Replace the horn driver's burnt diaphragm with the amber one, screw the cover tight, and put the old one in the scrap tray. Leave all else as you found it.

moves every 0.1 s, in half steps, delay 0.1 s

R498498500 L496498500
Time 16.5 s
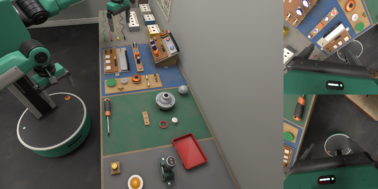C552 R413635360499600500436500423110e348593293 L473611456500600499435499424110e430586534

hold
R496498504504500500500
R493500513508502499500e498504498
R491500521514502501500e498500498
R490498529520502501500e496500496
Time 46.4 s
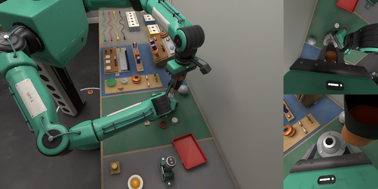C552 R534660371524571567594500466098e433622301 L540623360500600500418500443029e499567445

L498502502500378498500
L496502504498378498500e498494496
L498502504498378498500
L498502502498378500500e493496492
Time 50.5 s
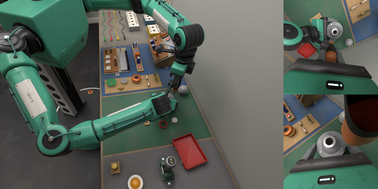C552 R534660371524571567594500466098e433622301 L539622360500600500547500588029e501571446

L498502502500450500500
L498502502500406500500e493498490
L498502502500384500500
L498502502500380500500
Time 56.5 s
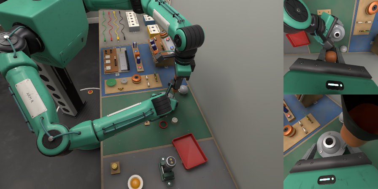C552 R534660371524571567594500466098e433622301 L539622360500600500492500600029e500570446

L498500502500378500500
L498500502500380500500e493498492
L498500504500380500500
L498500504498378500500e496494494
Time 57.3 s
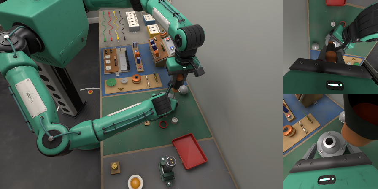C552 R534660371524571567594500466098e433622301 L540622360500600500404500472029e499567445

L498500504498378498500e497496492
L496500504500380498500
L498500504500380500500e492496495
L498500504500380500500
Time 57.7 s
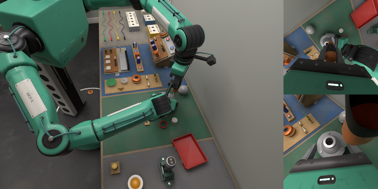C552 R534660371524571567594500466098e433622301 L540622360500600500461500408029e498565445

L496500504500380500500
L496500502500378498500e493496492
L496500504500378500500
L496500502500380500500e489494489
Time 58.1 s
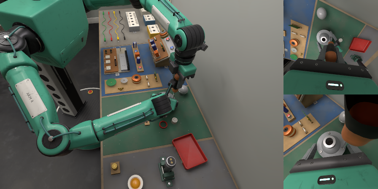C552 R534660371524571567594500466098e433622301 L540622361500600500557500418029e497563444

L496498502500388500500
L496492502500434500500
L496486504500492500500
L498486504498552502500
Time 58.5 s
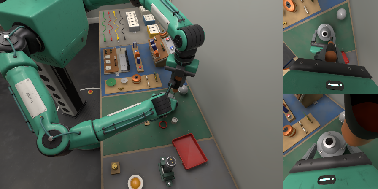C552 R534660371524571567594500466098e433622301 L539622360500600501594500465029e496561443

L500492504498596500500e504514498
L500496504500616500500e502514496
L498496504500618500500
L498498502500618502500
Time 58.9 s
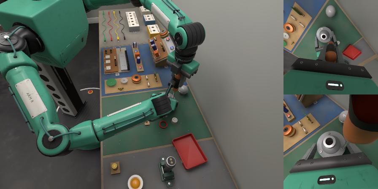C552 R534660371524571567594500466098e433622301 L539621361500600500559500420029e497562444

L498500504500620502500e501518492
L498498502500620500500
L498496502500620500500
L498498502500620502500e497516490
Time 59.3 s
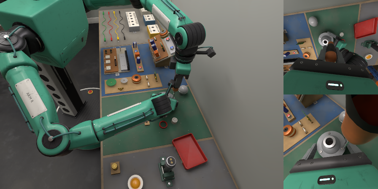C552 R534660371524571567594500466098e433622301 L539621360500600500476500403029e498564445

L500498504500618502500
L498496502498618500500
L498498504498620500500e504514496
L498498504500620500500
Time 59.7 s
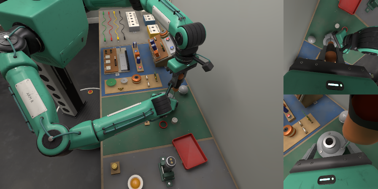C552 R534660371524571567594500466098e433622301 L539620360500600500406500466029e499567445

L498498502500620500500e497512490
L496500502500620500500
L498498504500620500500e500510494
L498498504500618500500
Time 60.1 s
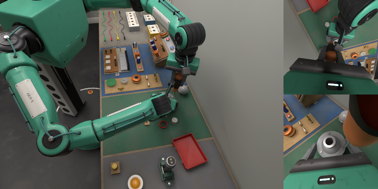C552 R534660371524571567594500466098e433622301 L539621360500600500409500541029e499568445

L496496504500618500500
L496498504500620502500e497510492
L498498504500620502500
L498498502500620500500
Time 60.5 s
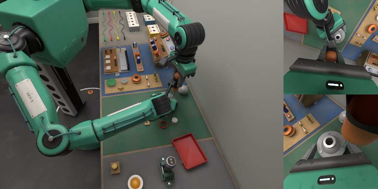C552 R534660371524571567594500466098e433622301 L539621360500600500473500596029e500569446

L498498504500612500500e498508494
L498498504500572500500
hold
L496498502498504500500
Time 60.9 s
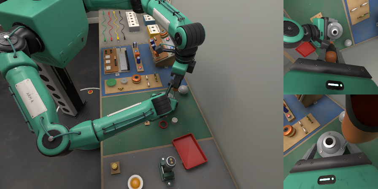C552 R534660371524571567594500466098e433622301 L539621360500600500545499589029e500570446

hold
hold
L498502504
L498508504
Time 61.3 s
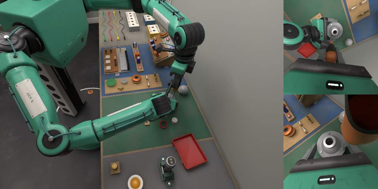C552 R534660371524571567594500466098e433622301 L539621360500600500547500588029e500570446

L498508504
L500506504500492500500
L498502502500452500500
L498502502500406500500
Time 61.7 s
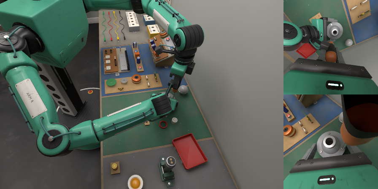C552 R534660371524571567594500466098e433622301 L539622360500600500545500589029e501571446

L498502502500384500500e493498488
L498502502500378500500
L498502502500378500500
L498502502500378500500e495502490
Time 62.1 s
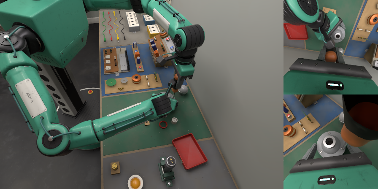C552 R534660371524571567594500466098e433622301 L539622360500600500460500592029e500570446

L498502504500378500500
L498502502500378500500e492496495
L498500504500378500500
L498500502500380500500
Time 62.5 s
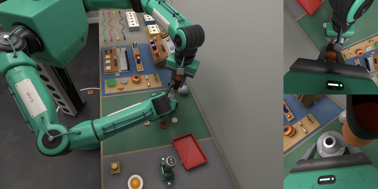C552 R534660371524571567594500466098e433622301 L540622360500600500407500537029e500568445

L498500502500378500500e493500492
L498500504500378500500
L498500504500378498500e494496494
L498500504500380498500
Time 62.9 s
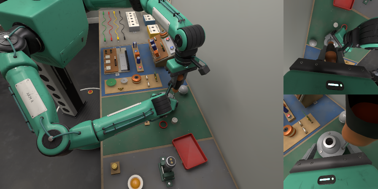C552 R534660371524571567594500466098e433622301 L540622360500600500413500452029e499567445

L498500504500380500500e493498492
L498500504498380500500
L496500504500378498500e493494492
L496500504500378498500
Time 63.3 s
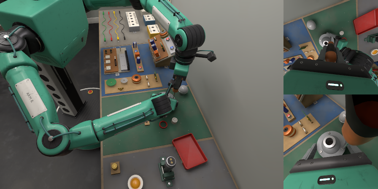C552 R534660371524571567594500466098e433622301 L540622361500600500482500402029e498565445

L498500502500380500500e489496491
L498500504500380500500
L496500502500378500500
L496500502500388498500e493498490
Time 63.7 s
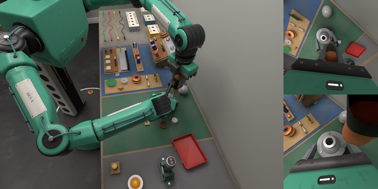C552 R534660371524571567594500466098e433622301 L540622361500600500565500424029e497563444

L496492502500434500500
L498486504500492500500
L498486504500552500500
L500492504498596500500e504512496
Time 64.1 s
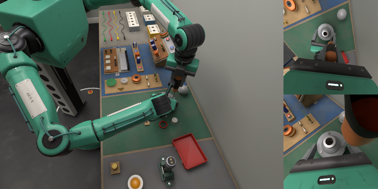C552 R534660371524571567594500466098e433622301 L539621360500600501593500463029e496561444

L498498504500616502500e500514496
L498498504500618502500
L498498502500618500500
L500498502500620500500e502518494
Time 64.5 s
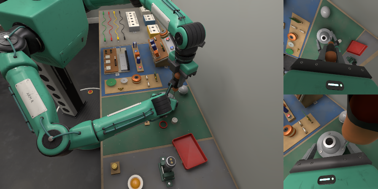C552 R534660371524571567594500466098e433622301 L539621361500600500541500409029e497562444

L498496502500620500500
L498498504500620502500e500514494
L498498504500620502500
L498498502500620500500
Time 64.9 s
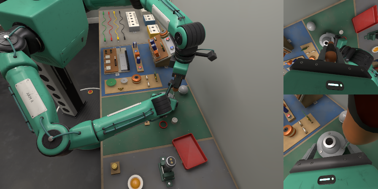C552 R534660371524571567594500466098e433622301 L540620360500600500456500410029e498565445

L498498502500618500500e500514494
L498498504500618502500
L498496504500620502500
L498498502500620500500e497512492
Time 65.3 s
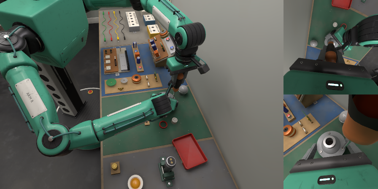C552 R534660371524571567594500466098e433622301 L540620360500600500403500477029e499567445

L498498502500620500500
L496496502500620500500
L496498504500620502500e498510496
L498498504498620502500
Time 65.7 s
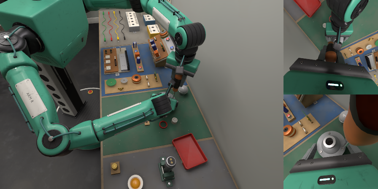C552 R534660371524571567594500466098e433622301 L539620360500600500420500560029e499569445

L498498504498618500500
L498498504500618500500e498508496
L496498504500620500500
L496498502500612500500
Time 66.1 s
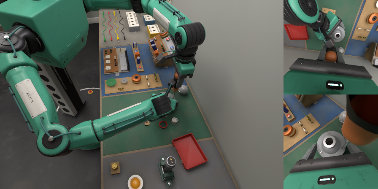C552 R534660371524571567594500466098e433622301 L539620360500600500506500600029e500570446

L498500504500572500500
hold
L498496504500504500500
hold
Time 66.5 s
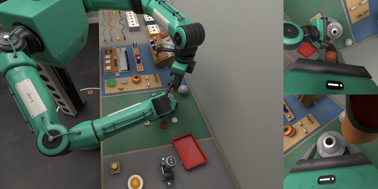C552 R534660371524571567594500466098e433622301 L539621360500600500547500588029e501571446

hold
L498502502
L498506500
L498508502
L498506502500494500500
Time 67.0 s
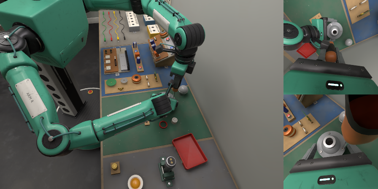C552 R534660371524571567594500466098e433622301 L539621360500600500547500588029e500571445

L498504504498454500500e498498494
L498502502498412500500
L498502502498390500500
L498502502500386500500e495502490
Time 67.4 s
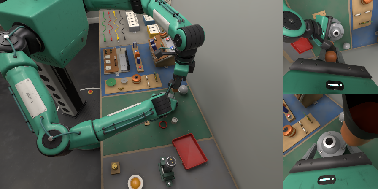C552 R534660371524571567594500466098e433622301 L539622360500600500516500599029e500571446

L498502502498386500500
L498502502498386500500e497498490
L498502502500384500500
L498502502500384498500
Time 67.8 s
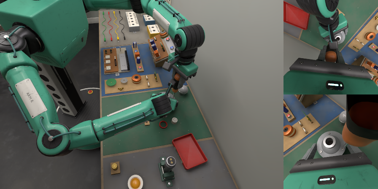C552 R534660371524571567594500466098e433622301 L540622360500600500438500579029e500570445

L498502502498386498500e498496494
L498502504498386500500
L498502502498384500500
L498502502498384500500e496498494
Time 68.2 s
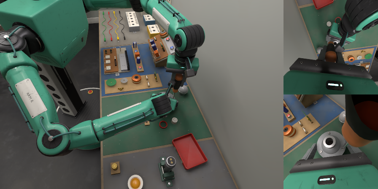C552 R534660371524571567594500466098e433622301 L539622360500600500400500496029e499568445

L498502502498386500500
L498502502500386500500
L498502502500386500500e493502492
L498502504498384498500
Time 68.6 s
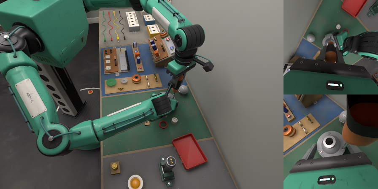C552 R534660371524571567594500466098e433622301 L540622360500600501428501430029e499567444

L498502504498386498500
L498502504498386500500e495496492
L498502504500386500500
L496502502500384498500
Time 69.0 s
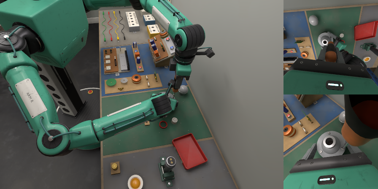C552 R534660371524571566594500466098e433622301 L540622361500600500514500401029e498564444

L496502502500386498500e493498492
L498502504498386500500
L498502502500386500500e491500491
L496500502500392500500
